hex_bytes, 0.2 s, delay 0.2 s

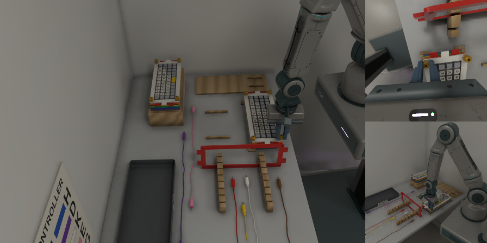R 272 920 900, 0 100 1, -100 0 9, 13. Base. Camera 980, -5 68 73, 100 7 0

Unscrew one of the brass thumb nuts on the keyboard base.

8008008007FD7FF309FFF800800800
